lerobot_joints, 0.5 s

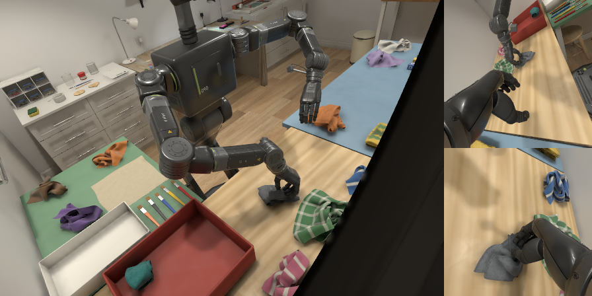R joints 74 26 -102 89 69 -52 14, 442 -45 832, -16 -24 -96, 54 79 -29, 11, tips 15 34 124, 21 60 125, 4 60 125, -13 60 122, -28 63 109. L joints 84 80 -100 122 106 -42 -39, 347 245 968, 2 -7 -100, -37 92 -7, 62, tips 15 -8 124, 21 -85 125, 4 -85 125, -13 -86 122, -28 -88 110. Torso joints 358. Base. Camera 843 -561 1619, -63 44 -64, 68 72 -17
{"right_j1.pos": 73.9, "right_j2.pos": 25.8, "right_j3.pos": -101.5, "right_j4.pos": 89.4, "right_j5.pos": 69.3, "right_j6.pos": -51.7, "right_j7.pos": 14.3, "right_grip.pos": 11, "right_thumb_x.pos": 14.6, "right_thumb_y.pos": 34.1, "right_thumb_z.pos": 124.3, "right_index_x.pos": 21.1, "right_index_y.pos": 59.7, "right_index_z.pos": 125.4, "right_middle_x.pos": 4.0, "right_middle_y.pos": 59.6, "right_middle_z.pos": 125.1, "right_ring_x.pos": -12.9, "right_ring_y.pos": 60.1, "right_ring_z.pos": 121.6, "right_little_x.pos": -27.8, "right_little_y.pos": 62.8, "right_little_z.pos": 109.4, "left_j1.pos": 83.9, "left_j2.pos": 80.3, "left_j3.pos": -99.7, "left_j4.pos": 121.5, "left_j5.pos": 105.8, "left_j6.pos": -41.6, "left_j7.pos": -39.2, "left_grip.pos": 64, "left_thumb_x.pos": 15.1, "left_thumb_y.pos": -8.2, "left_thumb_z.pos": 124.2, "left_index_x.pos": 21.0, "left_index_y.pos": -84.9, "left_index_z.pos": 125.3, "left_middle_x.pos": 3.9, "left_middle_y.pos": -85.1, "left_middle_z.pos": 125.4, "left_ring_x.pos": -12.7, "left_ring_y.pos": -86.1, "left_ring_z.pos": 121.9, "left_little_x.pos": -28.0, "left_little_y.pos": -87.7, "left_little_z.pos": 109.7, "t1.pos": 358.2, "forward.pos": 0.0, "left.pos": 0.0, "turn_left.pos": 0.0}

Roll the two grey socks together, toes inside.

{"right_j1.pos": 75.6, "right_j2.pos": 21.5, "right_j3.pos": -102.2, "right_j4.pos": 84.7, "right_j5.pos": 74.4, "right_j6.pos": -59.0, "right_j7.pos": 12.1, "right_grip.pos": 22, "right_thumb_x.pos": 14.5, "right_thumb_y.pos": 28.2, "right_thumb_z.pos": 124.3, "right_index_x.pos": 21.1, "right_index_y.pos": 64.1, "right_index_z.pos": 125.3, "right_middle_x.pos": 4.0, "right_middle_y.pos": 64.2, "right_middle_z.pos": 125.1, "right_ring_x.pos": -12.9, "right_ring_y.pos": 65.9, "right_ring_z.pos": 121.6, "right_little_x.pos": -27.9, "right_little_y.pos": 67.8, "right_little_z.pos": 109.4, "left_j1.pos": 84.0, "left_j2.pos": 80.2, "left_j3.pos": -99.7, "left_j4.pos": 121.6, "left_j5.pos": 105.7, "left_j6.pos": -41.6, "left_j7.pos": -39.0, "left_grip.pos": 65, "left_thumb_x.pos": 15.2, "left_thumb_y.pos": -8.0, "left_thumb_z.pos": 124.2, "left_index_x.pos": 21.0, "left_index_y.pos": -85.1, "left_index_z.pos": 125.3, "left_middle_x.pos": 3.9, "left_middle_y.pos": -85.2, "left_middle_z.pos": 125.4, "left_ring_x.pos": -12.7, "left_ring_y.pos": -86.3, "left_ring_z.pos": 121.9, "left_little_x.pos": -27.9, "left_little_y.pos": -87.7, "left_little_z.pos": 109.7, "t1.pos": 358.1, "forward.pos": -0.1, "left.pos": 0.0, "turn_left.pos": 0.0}
